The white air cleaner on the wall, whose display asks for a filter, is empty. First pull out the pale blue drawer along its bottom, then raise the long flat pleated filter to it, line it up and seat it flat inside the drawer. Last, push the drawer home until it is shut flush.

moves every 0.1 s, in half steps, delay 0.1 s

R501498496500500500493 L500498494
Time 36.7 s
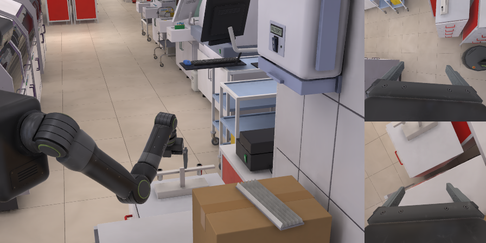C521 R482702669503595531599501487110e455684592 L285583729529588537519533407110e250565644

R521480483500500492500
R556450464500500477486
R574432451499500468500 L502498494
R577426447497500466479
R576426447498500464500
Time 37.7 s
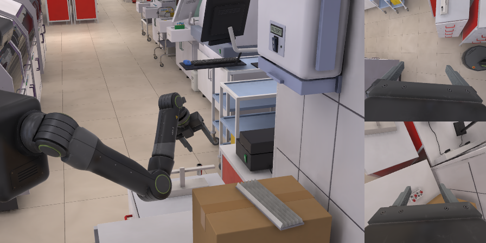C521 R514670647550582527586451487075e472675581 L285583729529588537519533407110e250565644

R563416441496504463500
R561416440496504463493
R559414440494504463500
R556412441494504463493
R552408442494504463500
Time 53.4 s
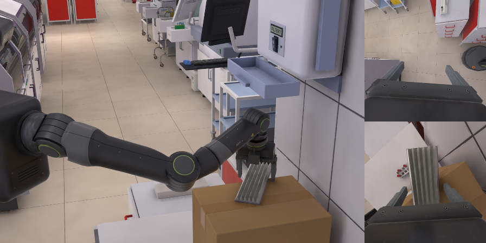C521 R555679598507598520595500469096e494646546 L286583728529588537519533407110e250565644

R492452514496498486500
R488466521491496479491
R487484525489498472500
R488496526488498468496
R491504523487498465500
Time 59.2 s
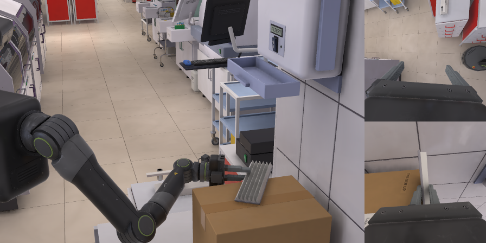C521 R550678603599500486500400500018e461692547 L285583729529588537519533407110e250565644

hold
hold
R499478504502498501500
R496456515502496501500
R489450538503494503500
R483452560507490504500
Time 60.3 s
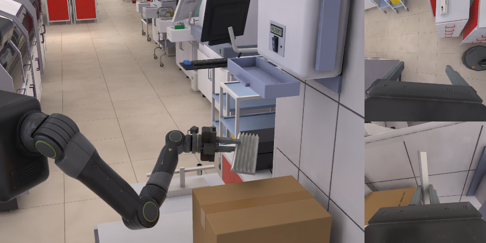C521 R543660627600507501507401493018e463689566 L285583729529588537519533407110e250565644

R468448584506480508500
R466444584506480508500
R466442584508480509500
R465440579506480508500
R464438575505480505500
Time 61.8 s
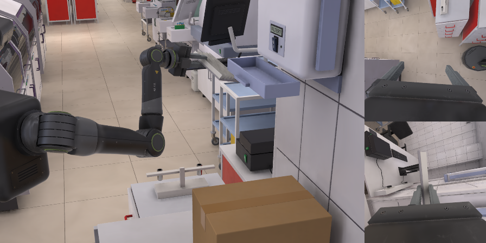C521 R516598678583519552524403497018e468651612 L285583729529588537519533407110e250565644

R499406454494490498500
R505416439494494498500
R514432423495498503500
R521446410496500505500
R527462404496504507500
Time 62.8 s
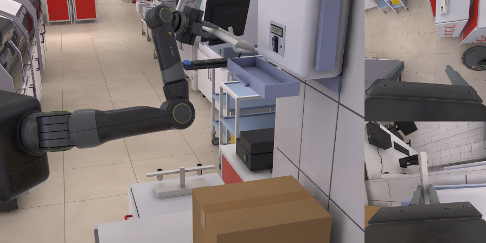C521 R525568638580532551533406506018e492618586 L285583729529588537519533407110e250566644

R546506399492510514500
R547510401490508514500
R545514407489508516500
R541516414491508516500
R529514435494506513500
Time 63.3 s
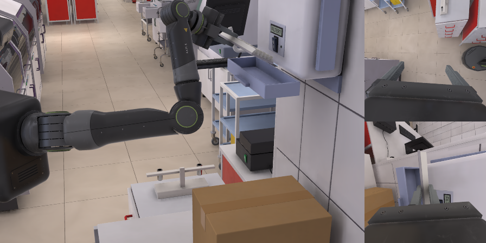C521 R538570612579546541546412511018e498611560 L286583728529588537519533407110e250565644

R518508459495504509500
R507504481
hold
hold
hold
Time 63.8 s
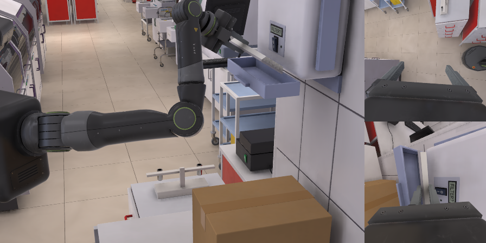C521 R543573602576553537553416513018e498609551 L286583729529588537519533407110e250565645

hold
hold
R497498495
R497498495
hold
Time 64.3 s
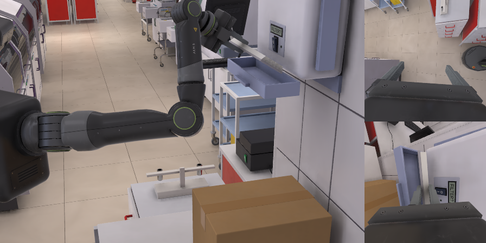C521 R543573602576553537553416513018e498609551 L286583728529588537519533407110e250565644

hold
R508516500
R520530504
R524534503
R522534502
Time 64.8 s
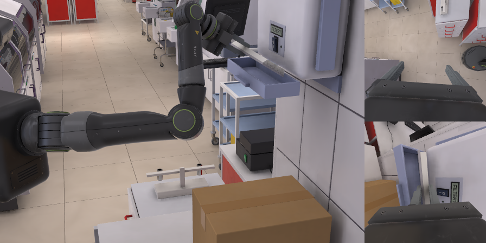C521 R545576603576553536553416513018e498611548 L285583729529588537519533407110e250565644

R518528503
R512522501
R506518500
R502514499
R501508498
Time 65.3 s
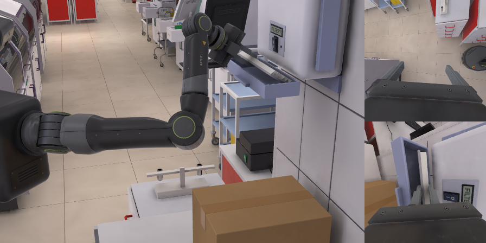C521 R550584604576553537553416513018e498615544 L286583729529588537519533407110e250565644

R501504498500500500510
hold
hold
hold
hold
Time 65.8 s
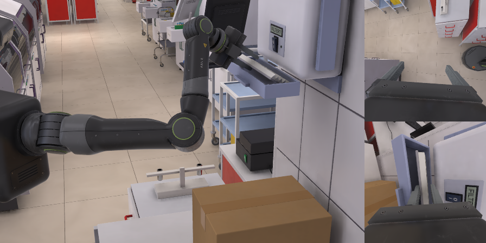C521 R550585604576553536553416513028e498615543 L286583729529588537519533407110e250565644

R491498493499500502500
R486494490
R482492489501500504500
R482490489
R484490489499500502500
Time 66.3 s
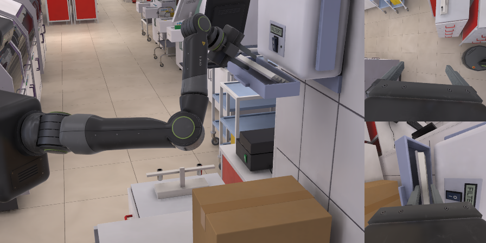C521 R548584603575555536555417513028e498614542 L286583729529588537519533407110e250565644

R486490492499500504500
R488490492
R490492493499500502500
R491494493
R493494494499500502500
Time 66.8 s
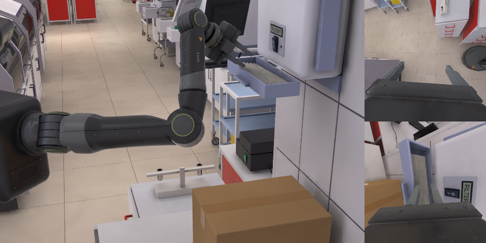C521 R545582601574557536557419513028e498612543 L286583729529588537519533407110e250565644

hold
hold
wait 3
R496500499
hold
hold
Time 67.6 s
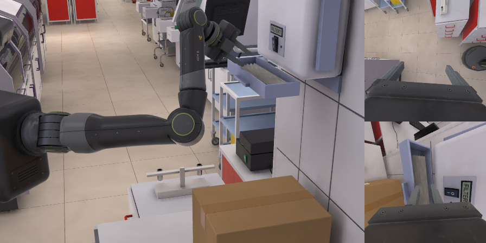C521 R544582601573558536557419514028e498612544 L286583729529588537519533407110e250565644

hold
R476494489500504492494
R453492482501508484484
R443510480498512479500
R444534484496514476472
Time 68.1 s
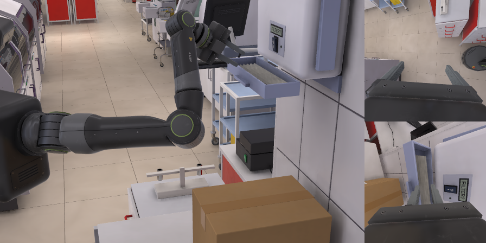C521 R538581599579551532551415511028e497612540 L286583729529588537519533407110e250565644

R463548490498514479500
R485554494499512483500
R503544497497508489500
R511526497500504494500
R509512496
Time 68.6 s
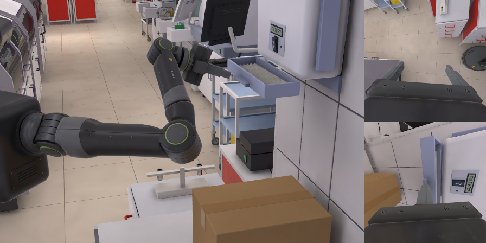C521 R532593598590538522537407509000e495616529 L285583729529588537519533407110e250565645

R501502496500500500500
hold
R497498495
hold
hold
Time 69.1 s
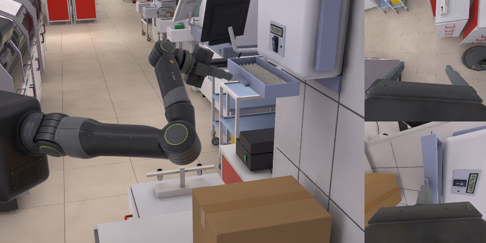C521 R533594598590537522536407509000e495616528 L285583729529588537519533407110e250565645

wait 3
R499498496
hold
hold
R513500498
R529498502
R542500506
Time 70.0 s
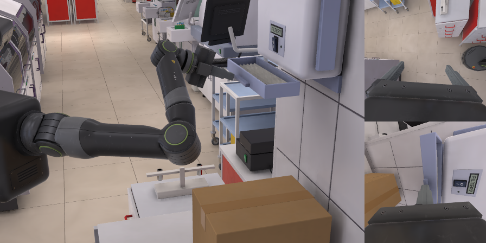C521 R535594598590537522536407509000e495616528 L285583729529588537519533407110e250565645

R549500510
R557500510
R563500512
R563500512
R559500511
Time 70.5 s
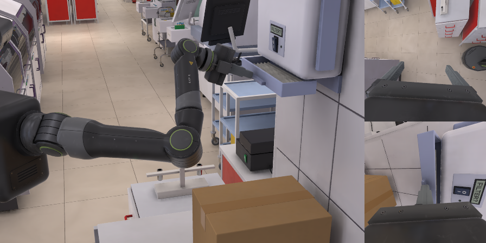C521 R550594602590537522536407509000e497622535 L285583729529588537519533407110e250565645

R548502507
R536502506
R528500504
R522500502
R515500500
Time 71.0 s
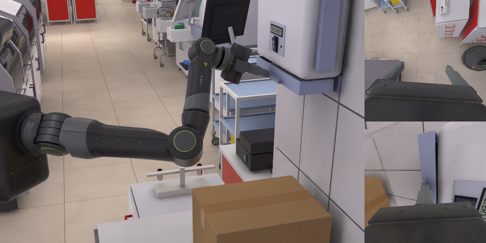C521 R562594605590537522536407509000e498626543 L285583729529588537519533407110e250565645

R507500498
R507500498
hold
hold
R477500491500500500510
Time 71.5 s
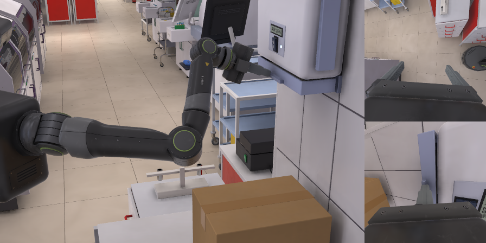C521 R562594605590538522536407509000e498626545 L285583729529588537519533407110e250565645

R446500485500500500533
R426498477
R414496473502500501540
R413496475502500501540
R423498478500500500540
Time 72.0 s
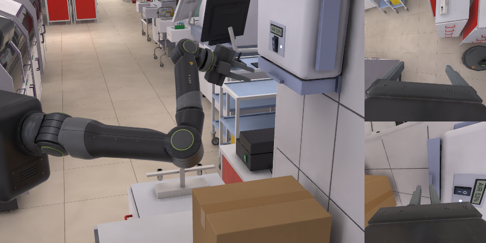C521 R546594601590537522536407508028e497622535 L286582728529588537519533407110e250565644

R444500484
R467502491
R485504494
hold
hold
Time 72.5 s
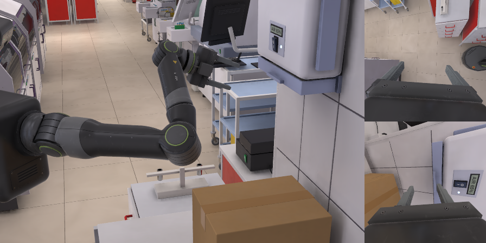C521 R535594598590537522536407509060e495617528 L286583729529588537519533407110e250565645

hold
hold
hold
R499498498
R499496498
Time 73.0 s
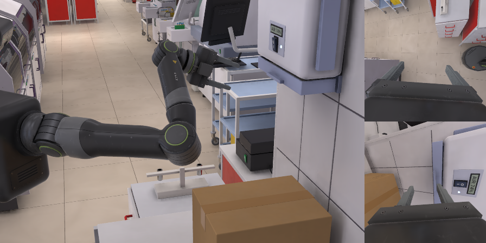C521 R535594598590537522536407509060e495617528 L285583728529588537519533407110e250565645

R497498497
hold
hold
hold
hold
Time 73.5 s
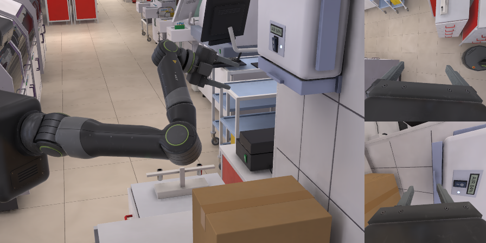C521 R535594598590538522537407509060e495617528 L286583729529588537519533407110e250565645

hold
hold
hold
hold
hold
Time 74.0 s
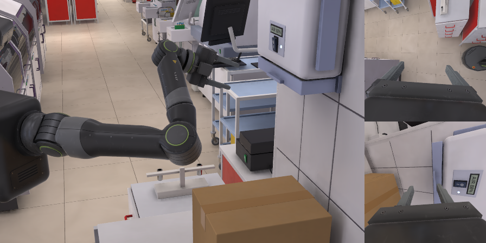C521 R535594598590538522537407509060e495617528 L286583729529588537519533407110e250565645

hold
hold
hold
hold
hold
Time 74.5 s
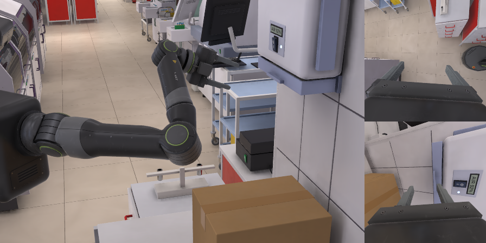C521 R535594598590538522536407509060e495617528 L286583729529588537519533407110e250565645

hold
hold
hold
hold
hold
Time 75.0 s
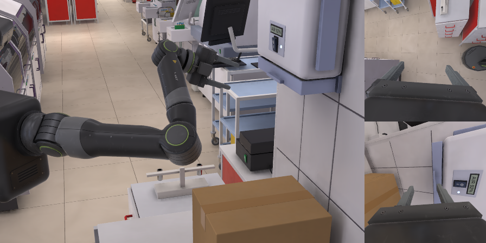C521 R535594598590538522536407509060e495617528 L286583729529588537519533407110e250565645

done
